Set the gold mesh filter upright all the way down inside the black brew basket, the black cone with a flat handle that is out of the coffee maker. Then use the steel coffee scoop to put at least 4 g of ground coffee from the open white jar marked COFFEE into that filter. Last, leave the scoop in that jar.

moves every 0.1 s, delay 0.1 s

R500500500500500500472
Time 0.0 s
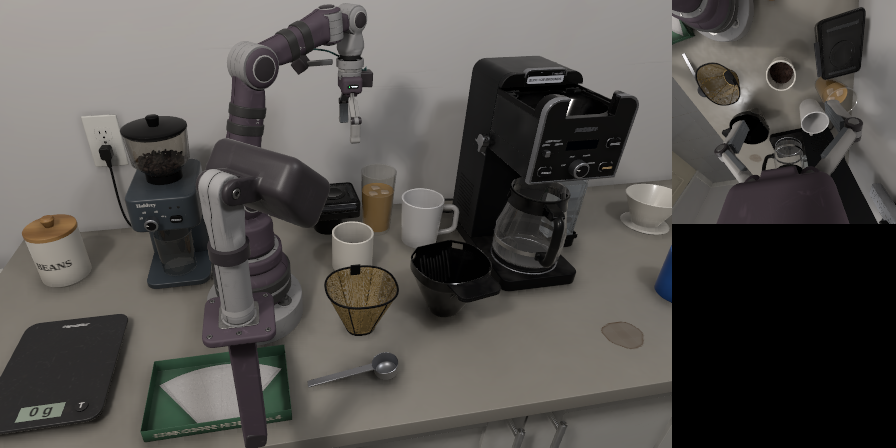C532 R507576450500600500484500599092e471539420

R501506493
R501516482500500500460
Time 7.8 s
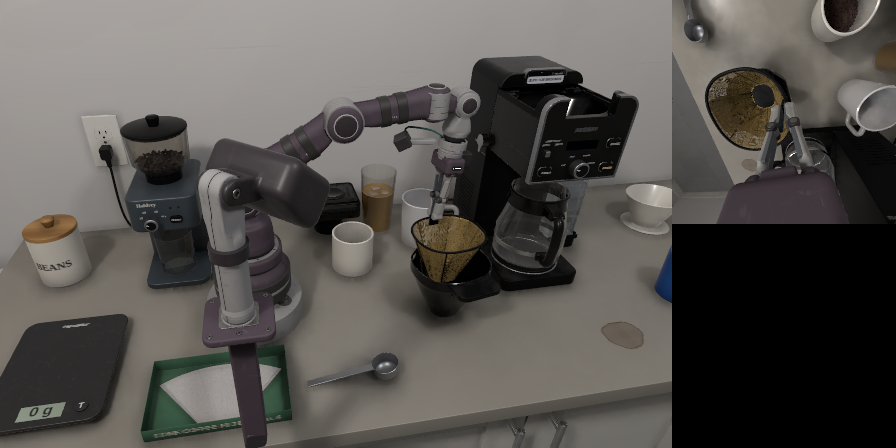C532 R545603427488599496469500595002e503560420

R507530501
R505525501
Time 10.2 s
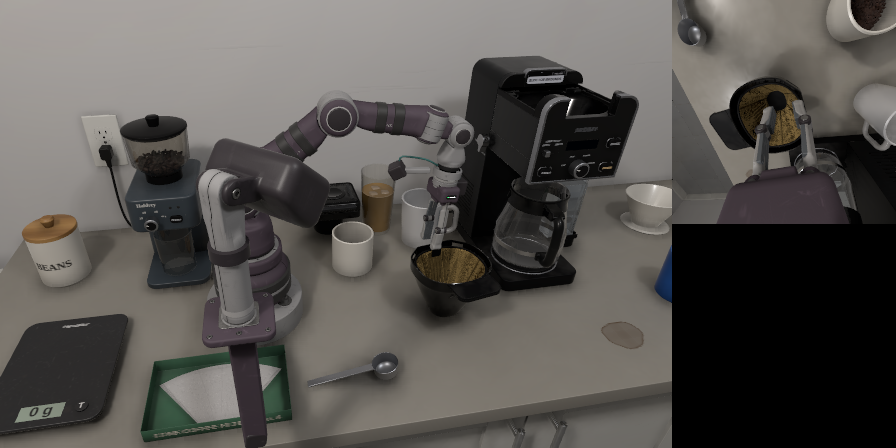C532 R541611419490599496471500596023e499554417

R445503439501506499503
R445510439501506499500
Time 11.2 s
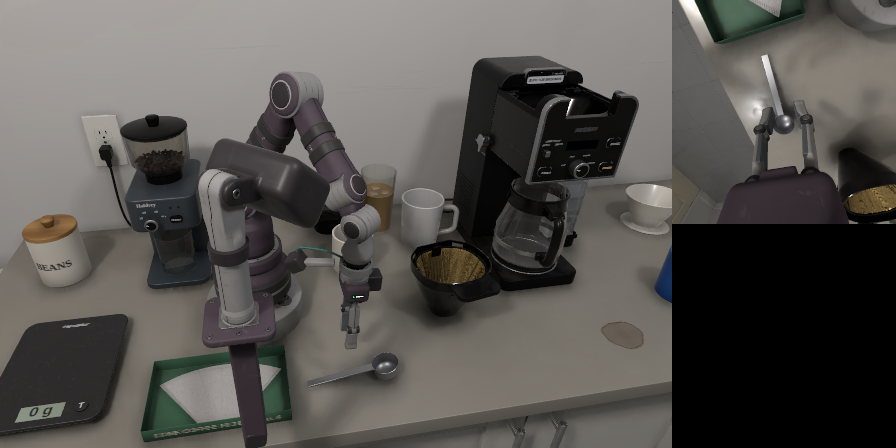C532 R503628377493600499484500599026e488546404

R491512491500501500500
hold
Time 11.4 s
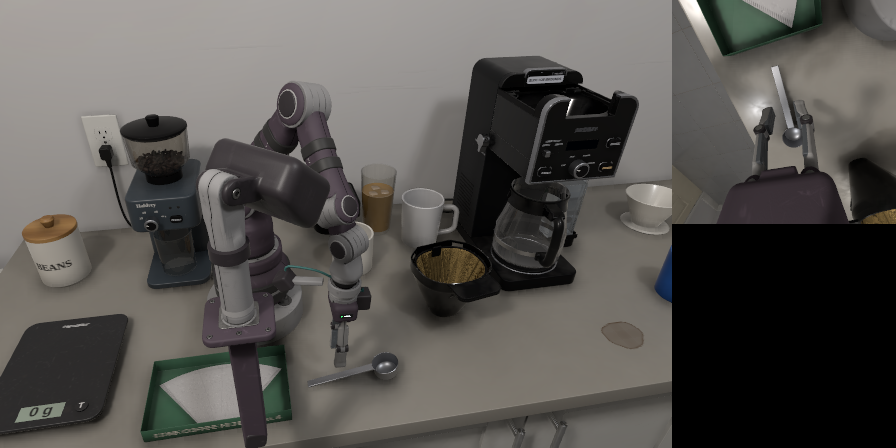C532 R500632374493600499484500599026e490548401

hold
hold
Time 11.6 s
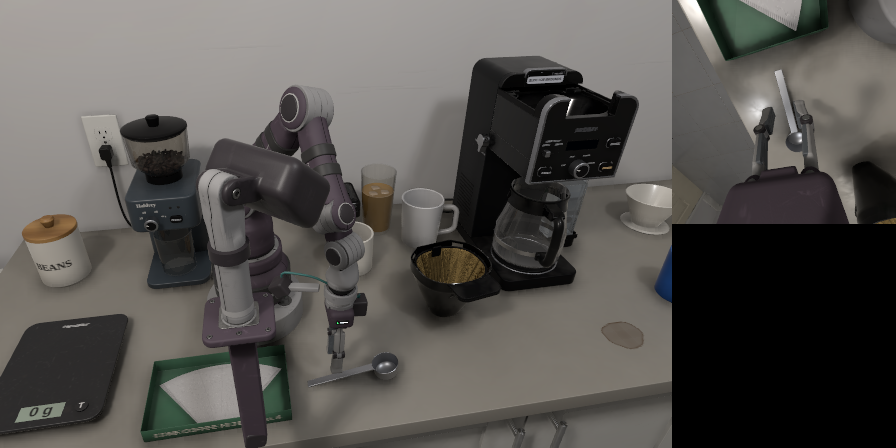C532 R499633373493600499485500599026e490549400

hold
R501508500
R501517501
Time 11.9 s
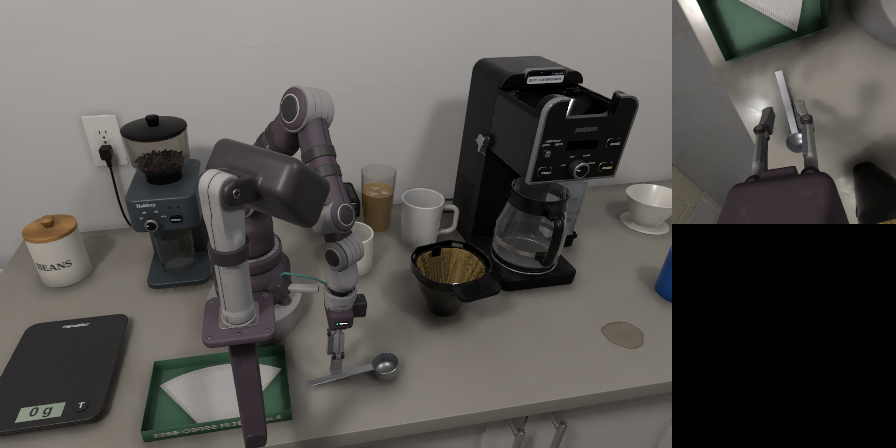C532 R499633373493600499485500599026e491549400

R501525501
R501528502
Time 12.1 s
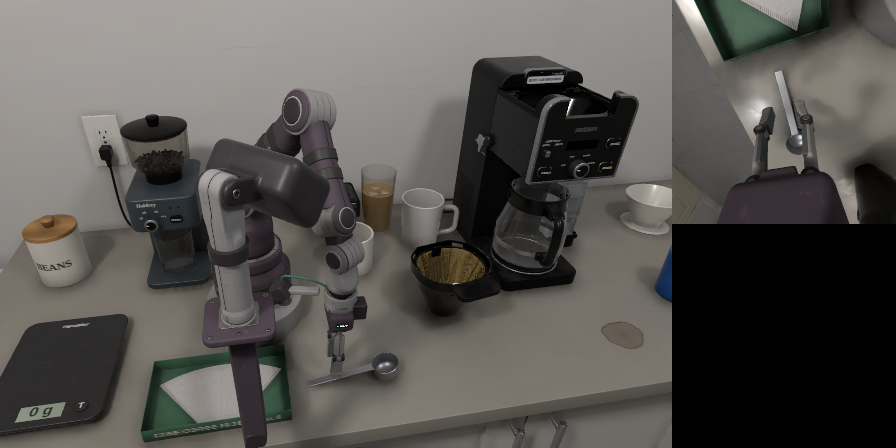C532 R499636373493600499485499599026e493551399

R501524502
R500518501
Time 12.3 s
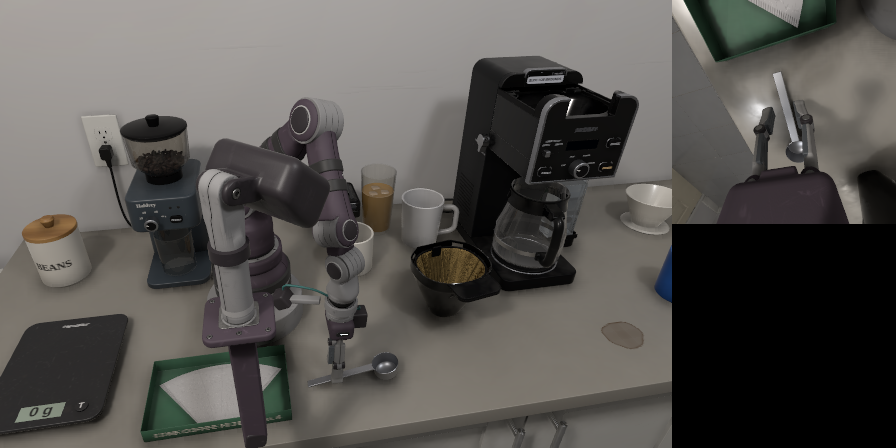C532 R499640373493600499485499599026e494553398

hold
R500505500
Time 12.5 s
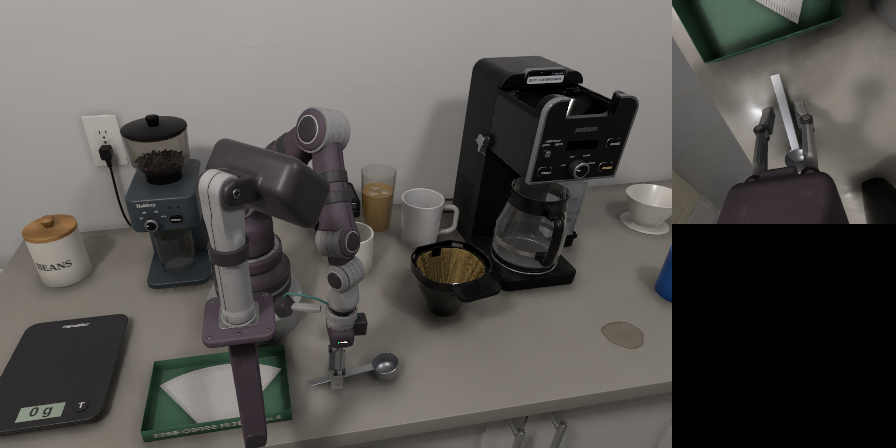C532 R499643374493600499485500599026e496555397

hold
R500501500500500500474
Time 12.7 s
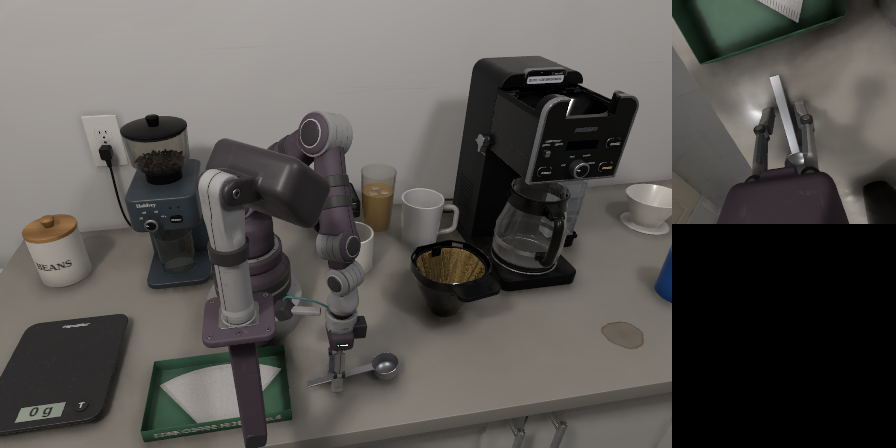C532 R499644374493600499485499599026e496556396

hold
hold
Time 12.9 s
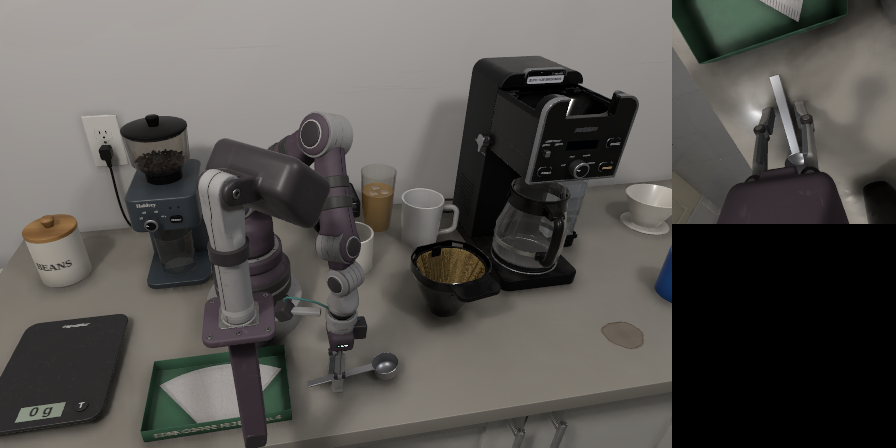C532 R499645374493600499485500599026e497556396

hold
hold
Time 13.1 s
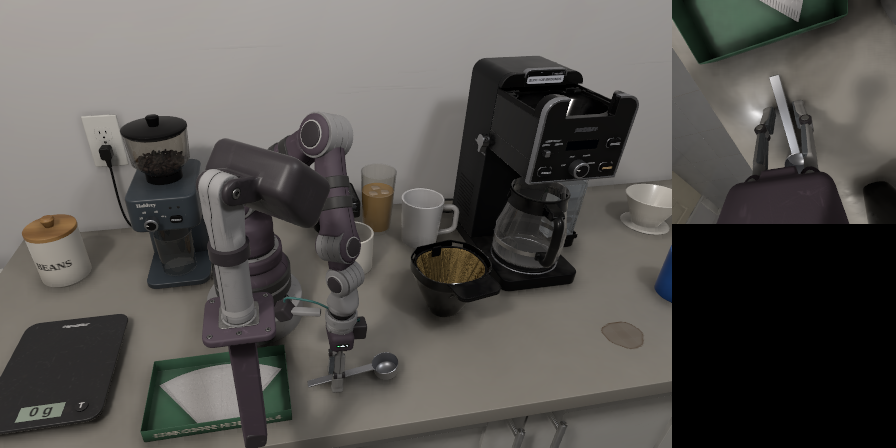C532 R499645374493600499485499599022e497556396

hold
hold
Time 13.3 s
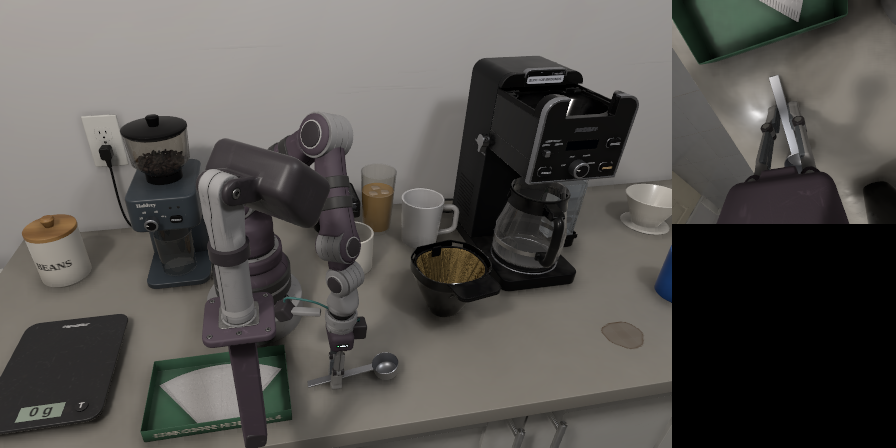C532 R499645374493600499485499599011e497556396

hold
hold
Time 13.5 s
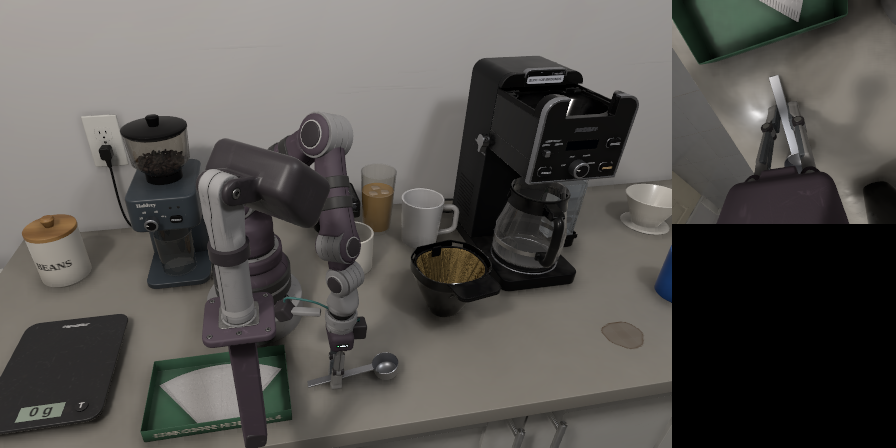C532 R499645374493600499485499599011e497556396

hold
R500491502
R499481505499502500500
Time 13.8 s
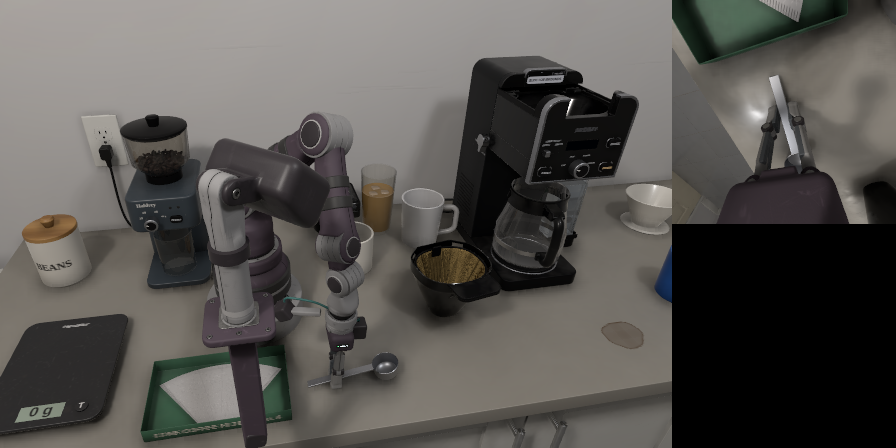C532 R499645374493600499485499599010e496556396

R498468513499507501500
R497460524500514502500
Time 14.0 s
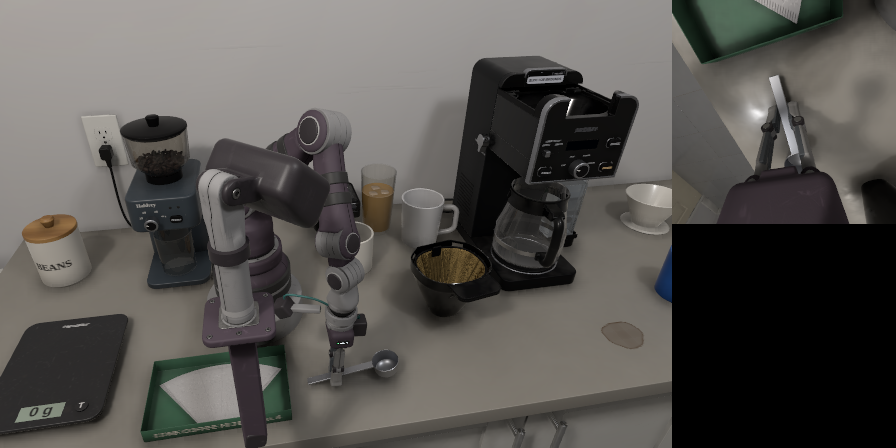C532 R499641374493600499486500599010e494552399

R496454539501521504500
R495452553502527506500
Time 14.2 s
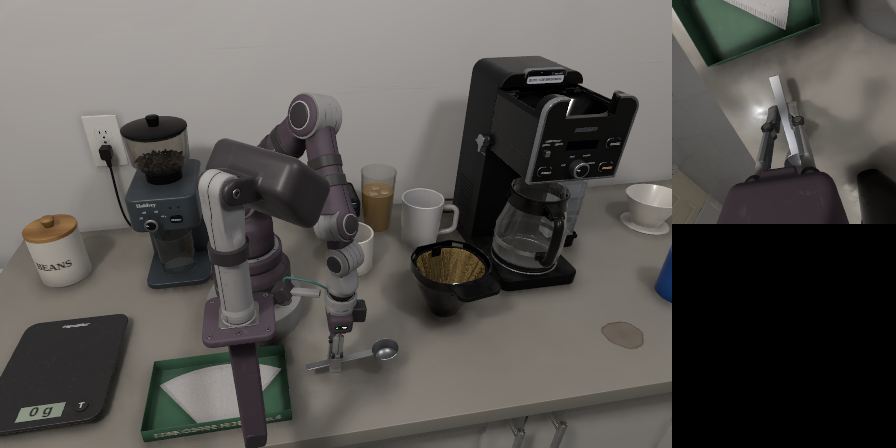C532 R499636377492600499491501600010e492549401

R494453564503530510500
R494456571504532513500
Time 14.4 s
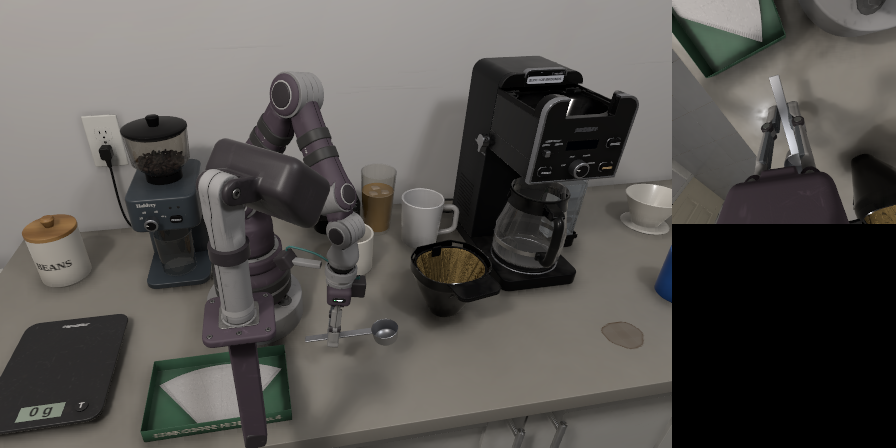C532 R499629384490599500504500600010e485544406

R495460575506531516500
R496463577508530519500
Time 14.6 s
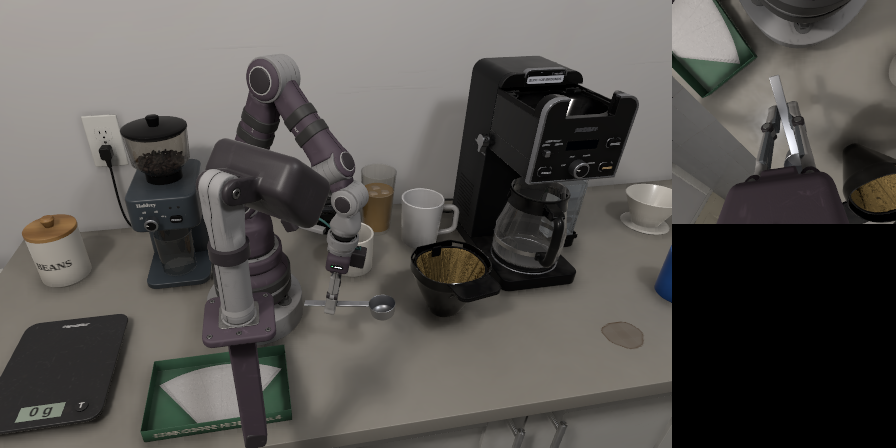C532 R498622395485599504521499598010e478540410

R498466574511528523500
R500469570515527525500
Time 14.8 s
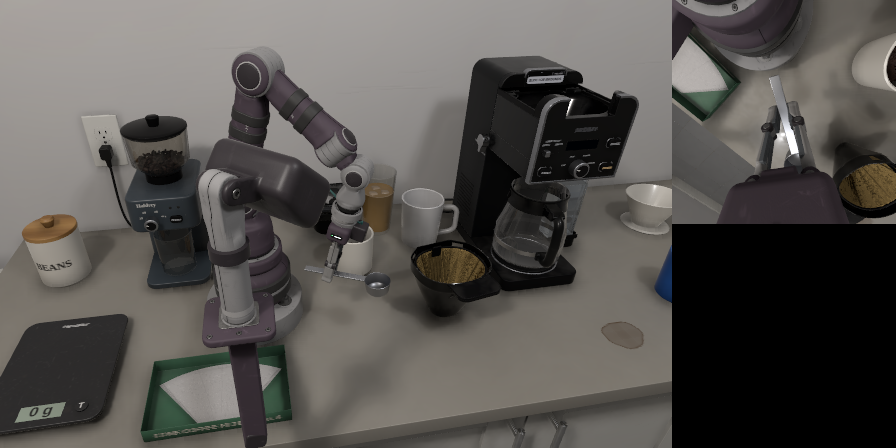C532 R498616407478597511537498593010e474539412

R502472564518525527500
R504475560521524528500
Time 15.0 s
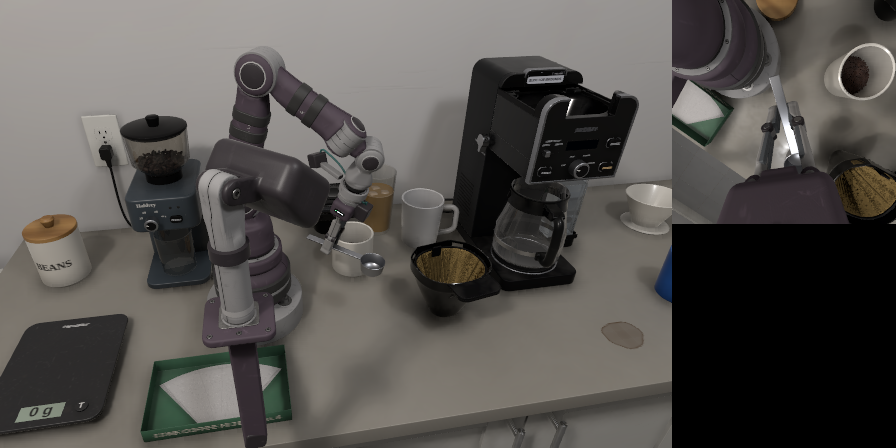C532 R498611419468592522551497586010e476540413

R506477555524523529500e546525475
R508478552526523529500e542529468
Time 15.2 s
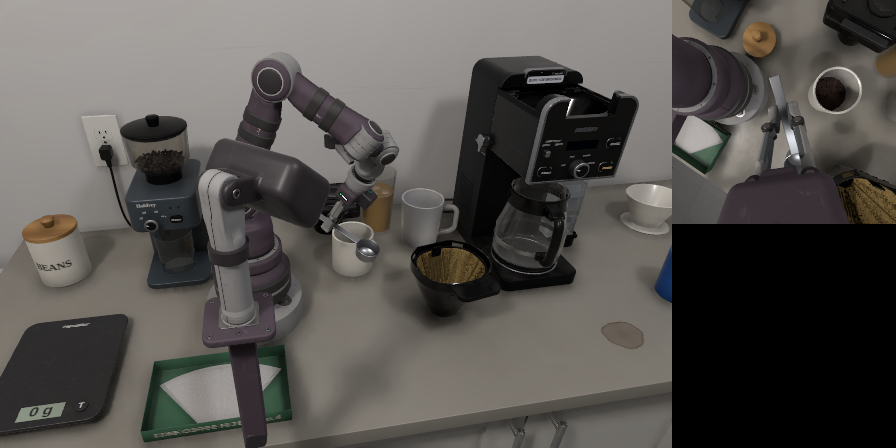C532 R499607429460584536562497578010e482542411

R510480547529522528500e535533463
R511483543531521527500e529536463
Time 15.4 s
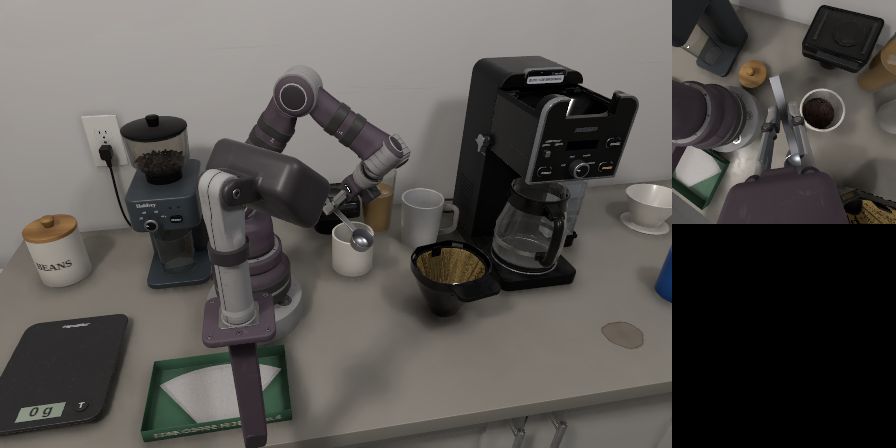C532 R500604437453572551572497570010e489546407

R512488536532519525500e525540464
R512493531532518522500e522543467
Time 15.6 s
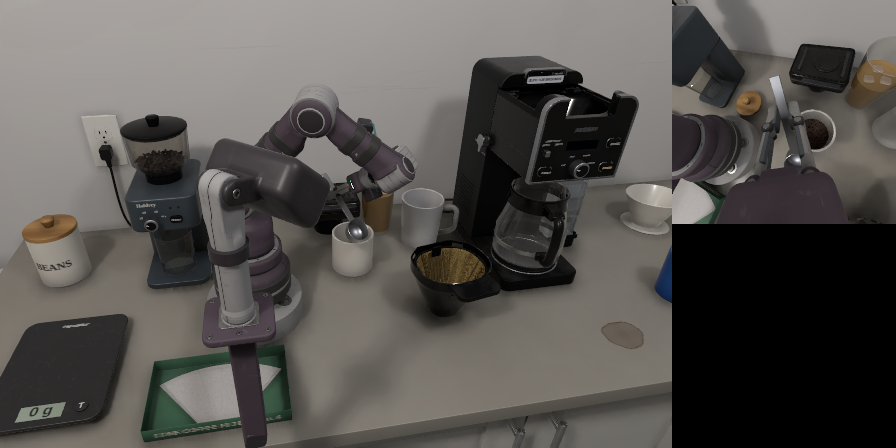C532 R502601444450555567579498561010e494551401

R511497524530516519500e517543472
R508500518525513515500e514539479
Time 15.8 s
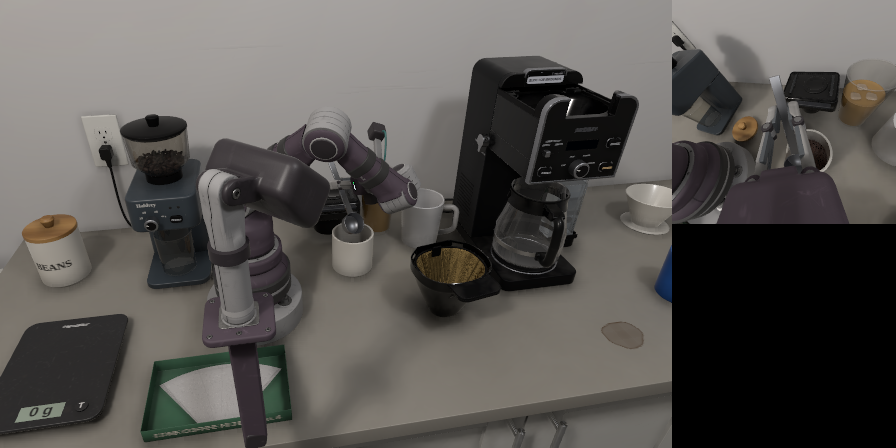C532 R504600450451536579585499553010e498558396

R506501511517509510500
hold
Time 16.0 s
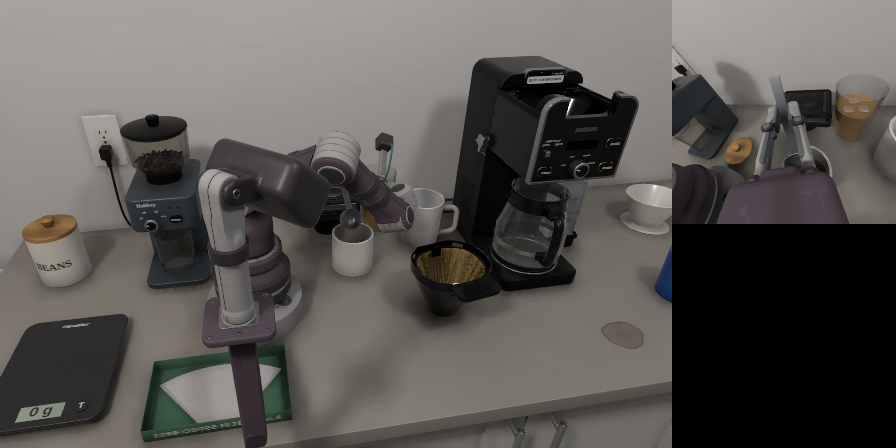C532 R505600453455519587589499546010e500564392

hold
hold
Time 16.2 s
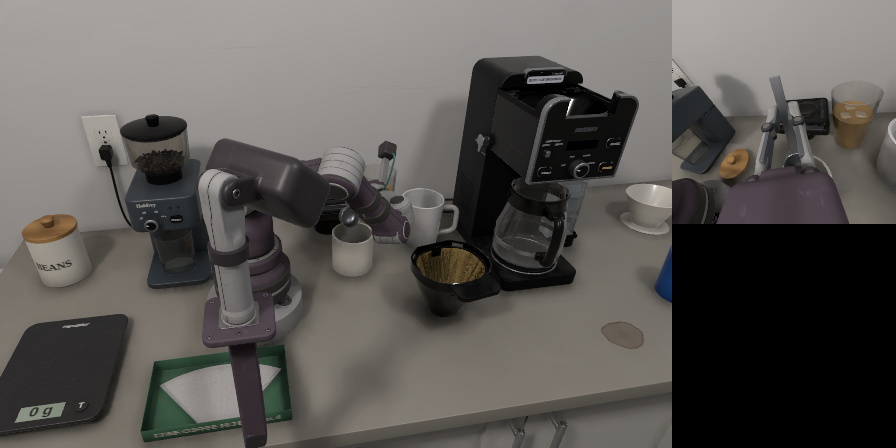C532 R506600454458511590591500543010e501568391

hold
hold
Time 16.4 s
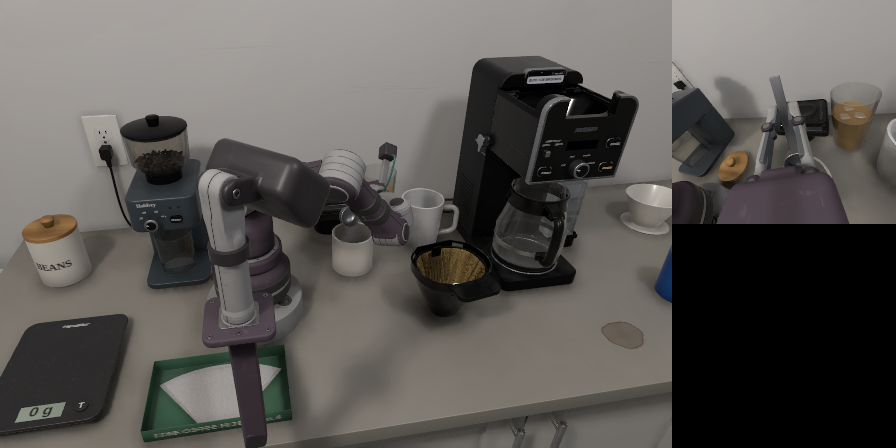C532 R506600454458510590591500542010e501568390

R500510500
R499521501
R499534501
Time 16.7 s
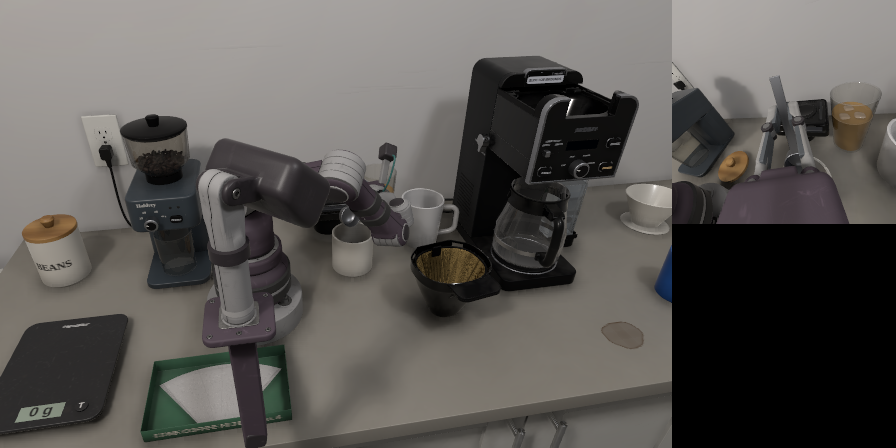C532 R506600454458510590591500542010e502568390

R499542501
R500543500
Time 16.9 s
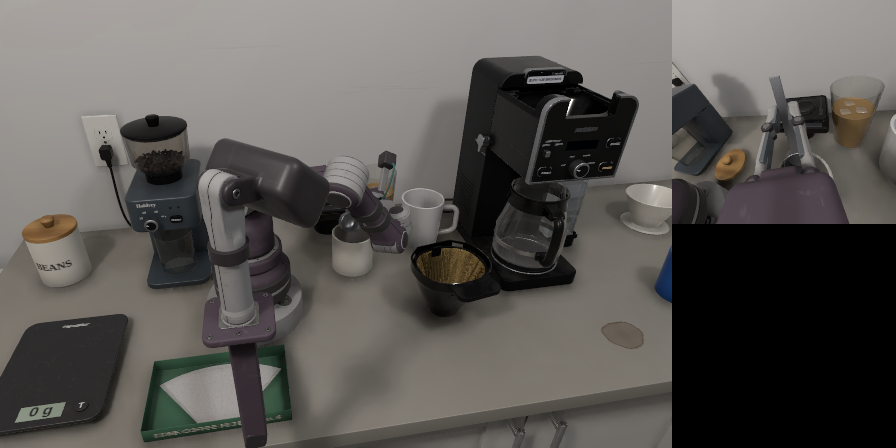C532 R506605454458509590591500542010e503571391

R500539500
R500532500
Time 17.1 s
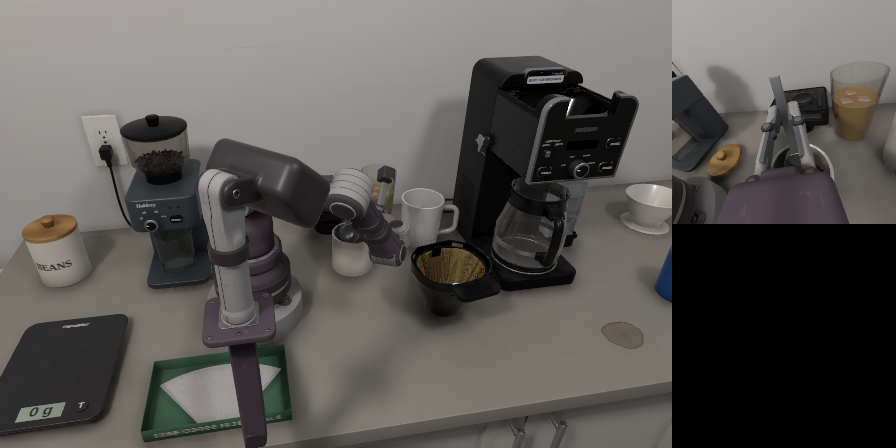C532 R506612455458509590591500542010e505577391

R500525500
R500517498497500499500
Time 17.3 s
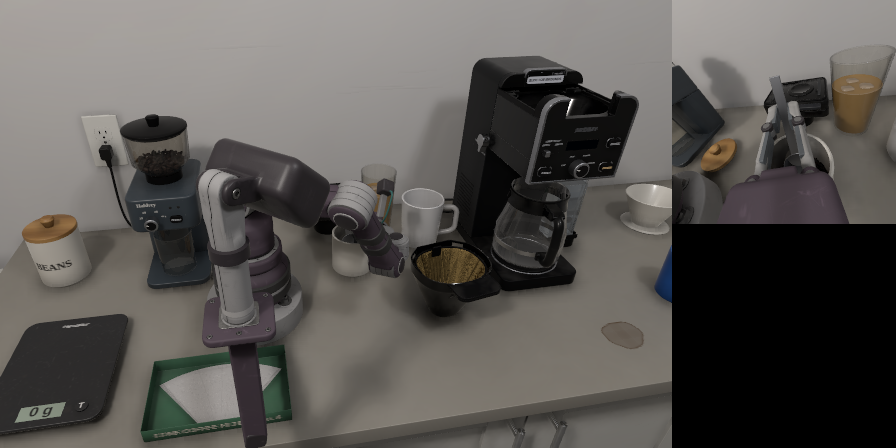C532 R506618455458509590591500542010e506581392

R501511497496500498500
R502507495494500497500
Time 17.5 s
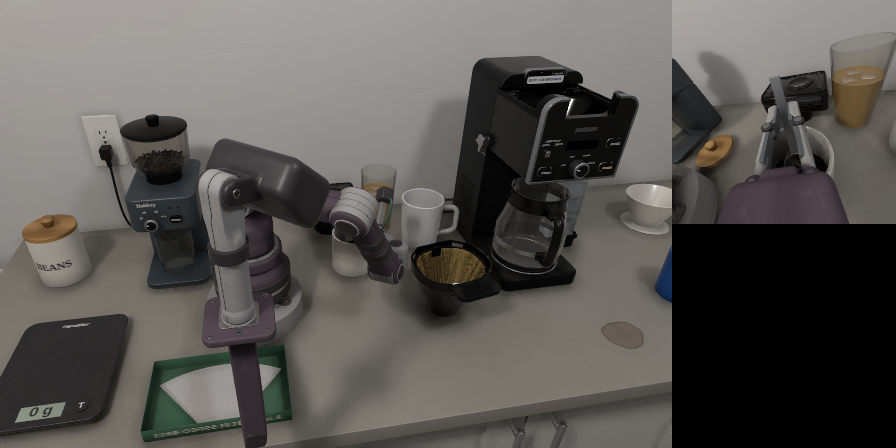C532 R506621454458510590591500542010e506583392

R503505495492500496500
R503505495489500496500
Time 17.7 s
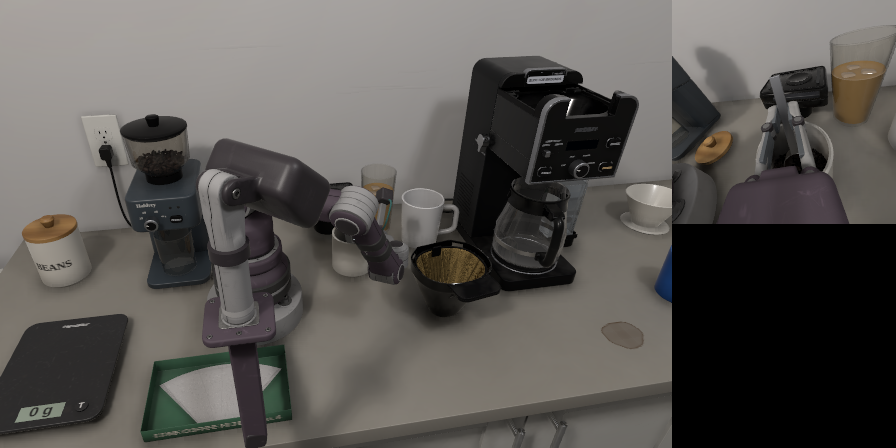C532 R506622454458513590591499542011e506582393

R502505496487500495500
R501505497486500494500
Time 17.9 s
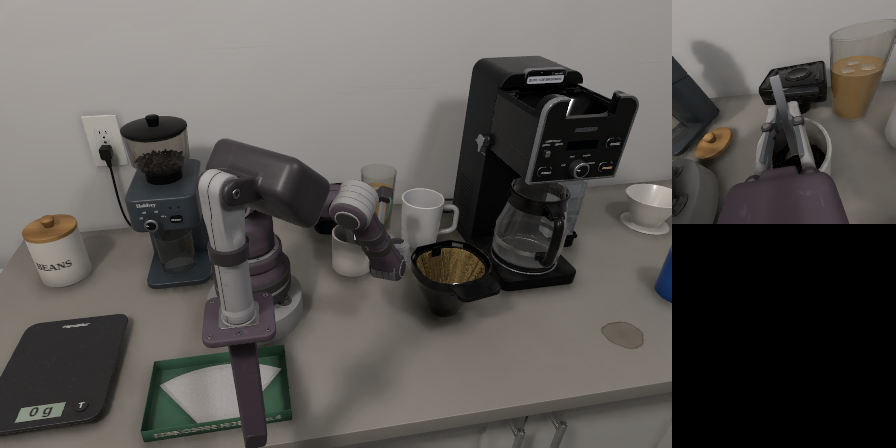C532 R506622453459519589591500542011e506580393

R500504499485500492500
R498502503483500492500
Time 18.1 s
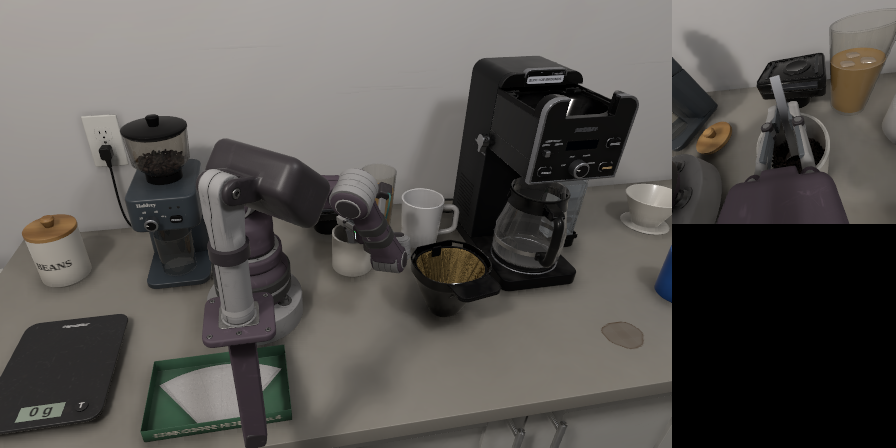C532 R507623452459526587591500542011e506576394

R497499507482500491500
R494496510480499490500
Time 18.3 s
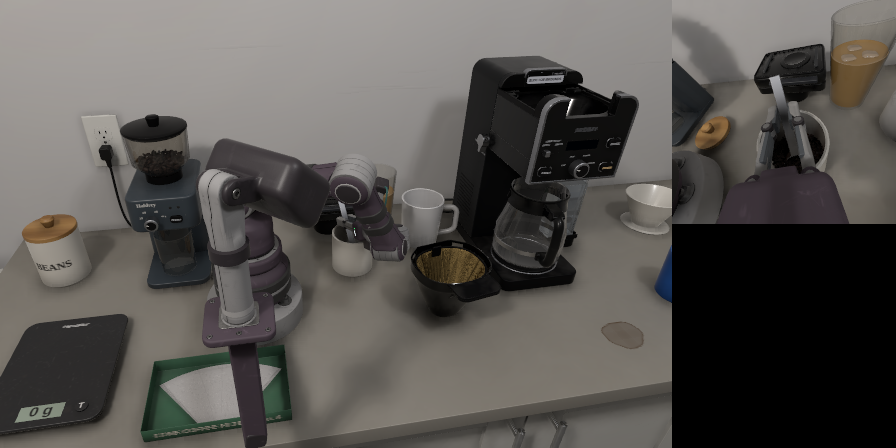C532 R506624453461535585591500542011e506571397

R493494512479497489500
R491493512478495488500
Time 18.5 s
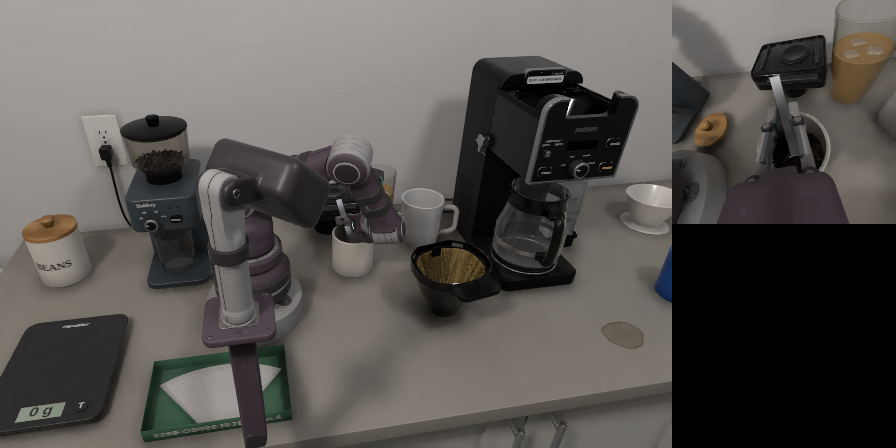C532 R506623454462546580591500542010e504565401

R490492512478494488500
R489492511479493488500
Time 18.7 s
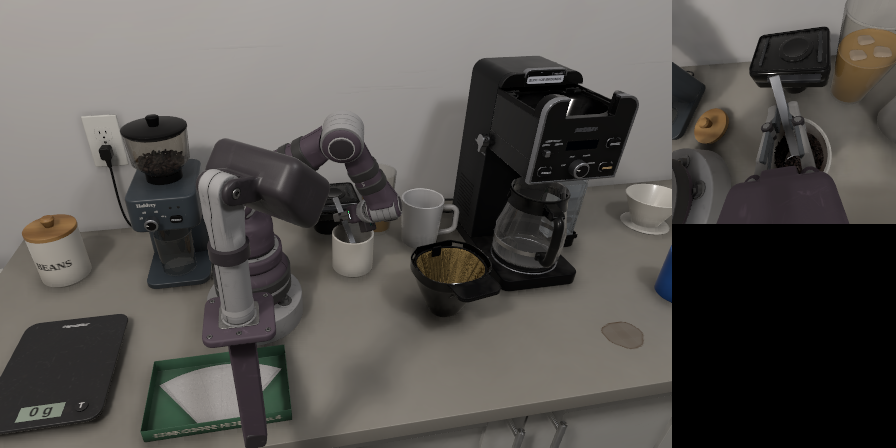C532 R505622456464558573590500545010e502558405

R489492511479492488500
R488491511480491487500
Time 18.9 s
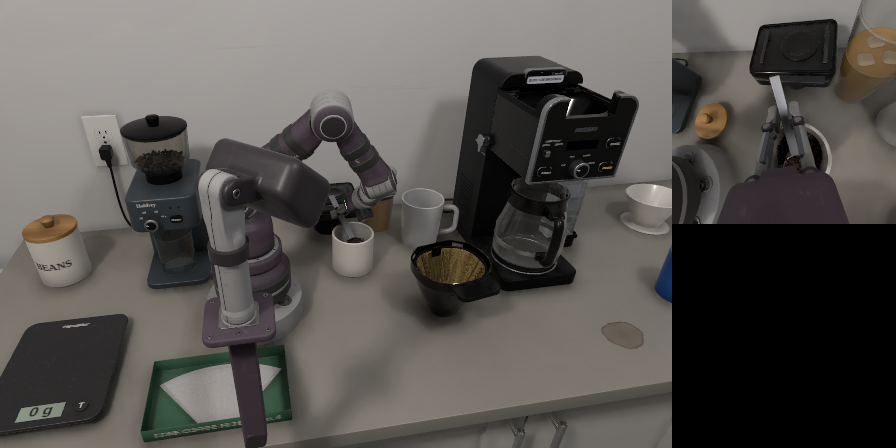C532 R503621458465568564588500548010e498552410

R487489510480490487500
R488486508482489487500
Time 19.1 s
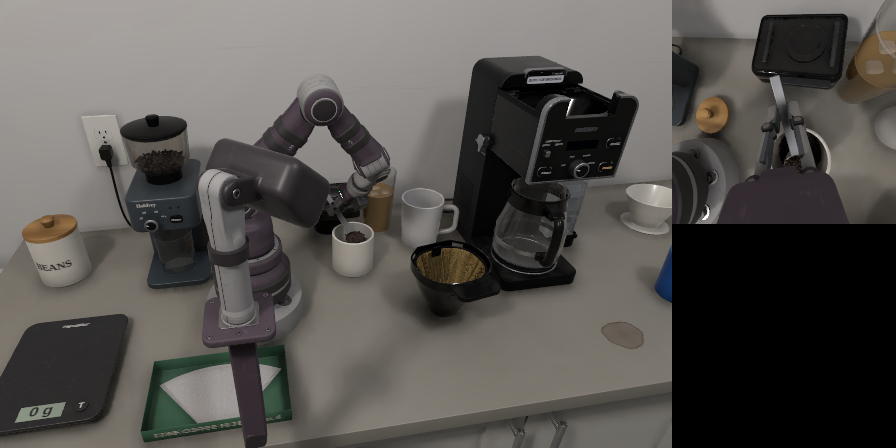C532 R501620460467577554585500552010e493549414

R490484505483489487500
R498483498486490489500
